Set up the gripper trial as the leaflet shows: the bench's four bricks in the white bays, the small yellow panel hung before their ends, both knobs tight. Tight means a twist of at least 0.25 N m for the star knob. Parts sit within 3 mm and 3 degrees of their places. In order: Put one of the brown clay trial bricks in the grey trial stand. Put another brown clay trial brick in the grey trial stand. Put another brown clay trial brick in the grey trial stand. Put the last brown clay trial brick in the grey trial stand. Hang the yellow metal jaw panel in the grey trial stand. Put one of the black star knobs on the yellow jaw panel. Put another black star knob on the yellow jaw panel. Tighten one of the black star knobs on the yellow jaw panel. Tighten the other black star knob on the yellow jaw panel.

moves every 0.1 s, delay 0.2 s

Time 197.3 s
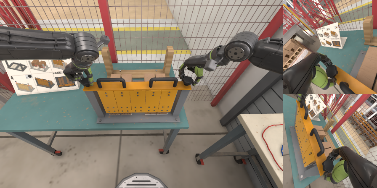C550 R550594350501600500444500583042t514518624i524576625m507575626r490540566l479539560e619542277 L439596348500600501584500445042t516481624i524424625m506424625r490460566l479461559e397526295 E500550

R499497500501547500500t502519496i499490499m499488497r500500497l501501497 L499499499500546500500t500481496i499510498m500510498r500500497l501500497
R499497500501550500500i499490498r500500497e473489530 L499499499500549500500r500500497e469513467
R499497500501547501500r500500497l500500498 L499499499501546500500r500500497l500500498
R500498500501543500500r500500497l500500498 L499499499501542500500r499500497l500500498
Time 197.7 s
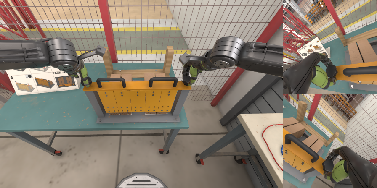C550 R550594350500600500504500600038t515521624i524574625m506575625r490540562l479540556e614539283 L438596348500600500534500406039t516479624i523425625m506425625r491460562l479461556e384529283 E500550

R500498499500540500500e468494526 L500499499500540501500
R500498499500538500500r500501497l500501498 L500499499500538501500
R500498499500537500500e470493519 L500499499500536500500r500499498l500499499
R500498499500536500500e469484515 L500499499500536500500
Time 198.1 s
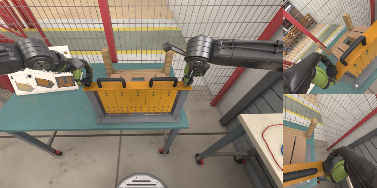C550 R550594350500600500565500576038t514521624i524573625m506574626r490540559l479540554e602536295 L439596348499600500470500405038t516479624i523426625m506426625r490460559l479461553e376534273 E500550

R500498498500536500500r500501499l500501498e467478512 L500499499501537500500e500522508
R500498498500538500500t501516497i499492499m500490497e466477510 L500499499500538500500r500499499l500499499e502529513
R500498498500530500500t501513498i499493499m500491498r499501499e473483507 L500499499500530500500
R500498498500514500500t501515497i499492498m500490497r499501499 L501499498500515500500
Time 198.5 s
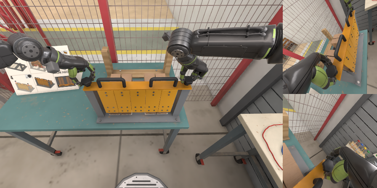C550 R550594350500600500595500531038t515521624i524573625m506574626r490541557l478541552e589530302 L439596348499600500425500434038t516479624i523426625m506426625r490460557l479460552e374539273 E500550

Rt501517496i499490498m500489496r499502499 Lt499480495r500498499l500499499
Rt501518496m500488496
Lt499482496i500508499m500508497
Lt499480495i500509498m500509497
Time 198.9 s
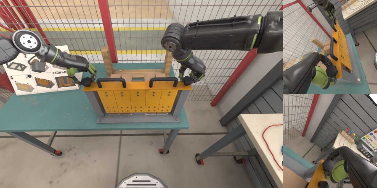C550 R550594349500600500600500504038t515521624i524574625m507575626r490543556l478542551e582526303 L439596348500600501410500457038t516479624i523426625m506426625r490458556l478459551e375544276 E500550

hold
L501498498m500510497
hold
hold
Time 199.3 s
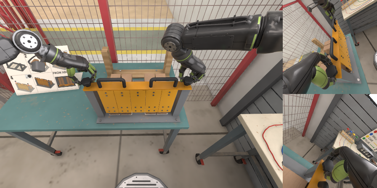C550 R550594349500600500600500504038t515521624i524574625m507575626r489543556l478542551e582526303 L439596348500600500410500457038t515479624i524426625m506425625r490457556l478459551e375544276 E500550

R500498498500498500500t500509498i499495499m500494498 L501498498500498500500t500490499i499504500m500505499
R501498499500495500500t500499500i500499500m500499500 L501498498500495500500t501500500i500499500m499500500
R501499499500489500500t500498500i500502500m500502500 L501498498500490499500t500502500i500498500m500498500
R500499499500482500500t500496500i500504500m500504500 L501499499500483499500t501504500i500496500m500496500
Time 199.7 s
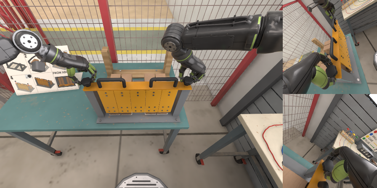C550 R550594349501600500600500504038t515521624i524574625m507575626r489543556l478542551e582526303 L439596347500600500410500456039t514479624i524426625m507425625r490457556l478459551e375544276 E500550

R500499499500473500500t500493500i500507500m500507500r500499502l500499501 L501499499500474500500t501507500i500494500m500494500r500501502l500501501
R501499499500465500500r501496504l501497503e521494487 L501499499500466500500r500503503l501502505
R502499498500462500500t500496500i500503500m500502499r500499505l500499504 L502499498500463500500i500498500m500498500r500502506l500501504
R502499498500462500500t500499500r500499503l500499503 L502499498500462500500t500501500r500501504l500501503e502498503
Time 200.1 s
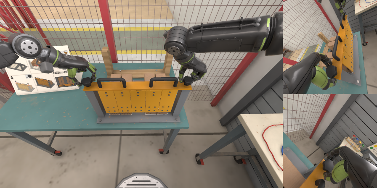C550 R550594350501600500595499530048t515516624i524578625m507579626r490543556l478542551e587525301 L439596348500600500424500435048t515484624i524421625m506421625r490457556l478459551e374543273 E500550

R501499499500461500500m499499500r500501504l501499506 L502498499500460500500m500501500l501501504
R501499499500459500500 L501499500500459499500r500500502l501501504
R501500499499455500500r500501503e534508474 L501498500501455499500l501500504
R501500498499452500500r500500502 L502499500500451500500r500500502l500500502
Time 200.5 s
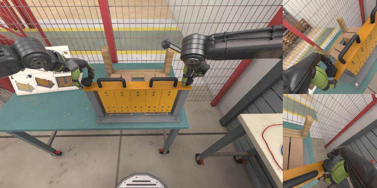C550 R550594350501600500563499578054t515512624i524581625m507581625r490541561l478539556e598524293 L439596348500600499472499404053t515487624i524419625m506418625r490460561l478461556e374541274 E500550

R501499498500453500500 L502498500500452500500r500500502
R502499499500455500500r500499501 L502499499500454500500r500500502e531492535
R502500499499458500500r500499501 L500500498499457500500r500500502
R501500499499462501500 L500500498499461500500
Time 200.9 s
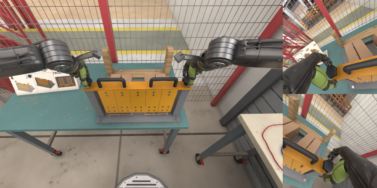C550 R550594350501600500498500600054t515512624i524581625m506581626r490541565l479539559e612529282 L439596348500600501539500408053t515487624i524419625m506419625r490460564l479461559e382539285 E500550

R500499500500464501500 L500500498499463500500e527496523
R500499500500465500500r500500501e504519502 L500500499499464500500e528487519
R500499499500464500500e501528508 L500499499499464499500e530479516
R500500498499462500500e497532513 L500498499500463499500e532477514
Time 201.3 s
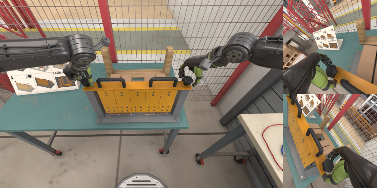C550 R550594350501600500442500582054t515512624i524581625m506581626r490540565l479539559e617533277 L439596348500600501585500447053t515487624i524419625m506419625r491460566l479461560e394536296 E500550

R500500499500472500500 L500498499500472500500e524483509
R499499499500486500500 L500498499500487500500
L499499498
R499498498500500500500 L498500498500500500500
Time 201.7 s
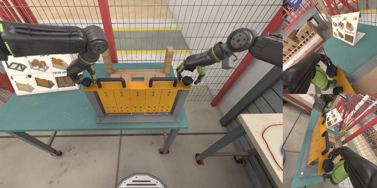C550 R550594350500600500409500542054t515512624i524581625m506581626r490540566l479539559e616544281 L439596348500600500600500496053t515487624i524419625m506419625r491460566l479461560e406527301 E500550

R499499498t500501500i500499500m500498500 Lt500499500i500501500m500501500
R500499499500502500500t500511500i500488500m500489500 L500499499500501500500t500489500i500511500m500511500
R500500499500503500500t500506500i500497500m500497499r500500499 L500499499500503500500t501494500i499503500m500503500
R500499499500508500500t500504500i500496500m500495500r500499500 L500499499500508500500t500496500m500504500
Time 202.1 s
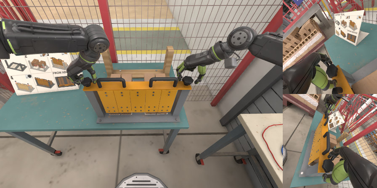C550 R550593350500600500409500542052t515513624i524581625m506580626r490540566l479539559e616544281 L439596348500600500600500497051t515486624i524420625m506420625r491460566l479461560e406528302 E500550

R500499499501514500500i499498500 L500499499500515500500i499502500m500502499
R500498499501523500500t501509499i499493499m500493499r500500499l500501499 L500499499500523500500t500491498i500507499m500507498r500500499l500499499
R500498499501531500500t501516497i499490498m500491497r500500497l500500497 L500498499500531500500t501484496i500511498m500510497r500500497l501500497
R500498499501536500500t502519496i499488498m500489497l501500497 L500498499501537500500t501481496i499512498m500511497l501500497e478496483
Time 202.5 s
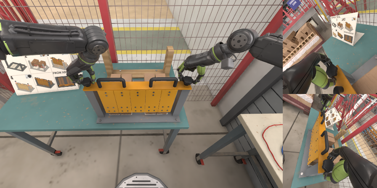C550 R550594350500600500415500552042t515518624i524575626m506575626r490540566l479539559e617544279 L439596348500600500599500485043t515481625i523423625m506424626r491460566l479461560e404527300 E500550

R499498498500538500500m500490497r500500497l501500497 L500498499501538500500r500500497l501500497
R499497499501539501500t502519496i498488498m500489497r500500497l501501497e495498507 L501498500501539501500r500500497l501500497
R499497499501541501500r500500497 L501498500501540501500t502485497i499510499m500509498
R499497499501545501500r500500497l500500498 L501498499500544500500t503487497i500508499m500508498r499500497l500500498
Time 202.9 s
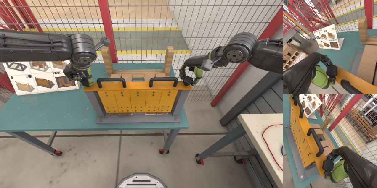C550 R550594350501600500451501587038t514521624i525574626m506574626r490540563l479539556e618540277 L439596348500600500578500438038t515478624i524425625m506426625r491460563l479461556e395527293 E500550

R499497499501549501500r500500497l500500498e475490528 L501498499500548500500t504484496i499510498m500509497r499500497l500500498e469511467
R499496499501549500500 L501498499501548500500t504482496i499511498m500510497
R499496499501544500500t504520495r500501498l500501498 L501498499501544500500r500499498l500499498
R500497499500541500500e468492527 L502498499500541500500t503481496
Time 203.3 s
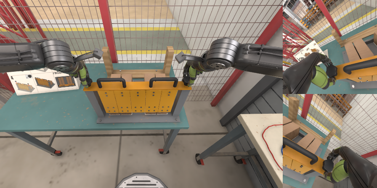C550 R551594350500600500525500597038t513520624i524573626m506574626r491540559l479540553e610538288 L439596348499600500514500401038t514479624i523425625m506426625r490460559l479461553e379532278 E500550

R500497499500539500500 L502498498500539500500
R500497499500537500500r499501499l500501499 L502498498500537500500r500499499l500499499
R500497499500537500500e469489518 L502498498500536500500
R500497499500537500500e465478515 L503498498500536500500e500517506
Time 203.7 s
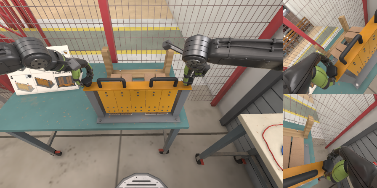C550 R551594350500600500571500570038t514520624i524573626m506574626r491541557l479540551e600536296 L439596348499600500462499408038t515479624i523425625m506426625r490459557l479460552e375535272 E500550

R500497499500538500500t505520495r500502499e464475512 L502498498500538500500r500498499l500499500e502525511
R500497499500534500500e468480509 L502498497500535499500e505524514
R500497499500521500500 L503498497500521499500
R500497499500508500500
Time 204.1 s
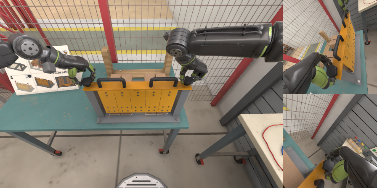C550 R551594350500600500597500522038t514521624i524573626m506574626r490542556l478541551e587529302 L439596348499600500419500441038t515479624i523425625m506427625r490458556l478459551e375542274 E500550

hold
hold
R501499498500500500500
hold
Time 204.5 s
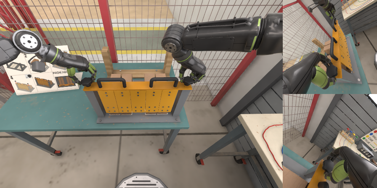C550 R551594349501600500600499504038t514520624i524573626m506573626r490543556l478541551e583527303 L439596348500600501410501457038t515479624i523425625m506427625r490457556l478458551e376545276 E500550

hold
hold
hold
hold
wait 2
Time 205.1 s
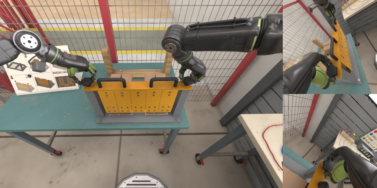C550 R551594349501600500600499504038t515520624i524573626m506573626r490543556l478541551e583527303 L439596348500600501410501457038t515479624i523425625m506427625r490457556l478458551e376545276 E500550

R501498499500498500500t504518497m500490497 L502498497499499500500t503483496i499509498m500508498
R500497499500495500500t502508499i499495499m500496499 L502498498499496500500t501492499i500504499m500504499
R500497499500490500500t500499500i500501500m500501500 L502498498500489500500t500501500i500499500m500499500
R500497499500483500500t499498500i500503500m500503500 L501498498500482500500t500502500i500497500m500497500
R500497499500474500500t499496500i500504500m500504500 L501499498500474500500t501504500i500495500m500495500
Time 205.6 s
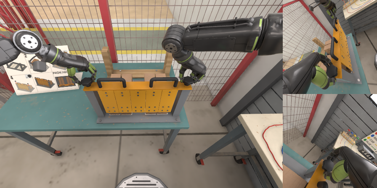C550 R551594349501600500600499509039t516520624i524574626m506574626r490543556l478541551e583527303 L439596348500600500412500453039t514480624i523425625m506426625r490457556l478458551e376545276 E500550

R500498499500466500500t499493500i500507500m500507500r500498502l500499502 L501500498500466500500t502507500i500493500m500494500r500501502l500501501
R501499498500462500500t500494500i500505500r500498506l500498505e525496484 L501499498500462499500i500497500r500502506l500500503
R502500498500462500500t500497500m501503499r500500505 L502499498499462499500t501503500i500499500r500501505l500501504
R501500499499461500500i500500499m501500499r500499503 L502499499499460499500r500501503l501502506
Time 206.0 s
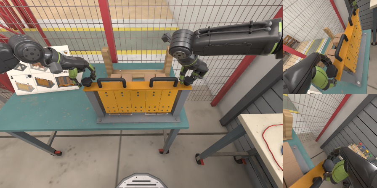C550 R550593350501600500587499549051t515514624i524580626m506580626r490542557l478541552e590525300 L439596348500600501439500421051t515486624i523419625m506420625r490458557l478459552e374543272 E500550

R501500499499459500500r500500502l501500502e531505478 L502498500500459500500r500500502
R502499499500455500500r500500502 L501499500500455500500
R502499498500452500500r500500502l500500502 L501499499500451500500r500500502l500500502
R502499498499453500500r500500502l500500502e529512473 L502499499500452500500r499500502e527489535
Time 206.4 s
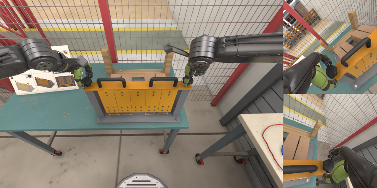C550 R550594350501600500542500591054t515513624i524581625m507581625r490541562l479539556e602526291 L439596348500600500495500400054t515488624i523419625m506419625r490459562l479461558e375541275 E500550

R501500499499455500500r500500502 L501499499500454500500
R501500499500459500500r500500502l500500502 L500499499499458500500r500500502
R501500498499463501500 L500500498499462500500
R501499499499464501500r500499501 L500500498499463500500e528496524
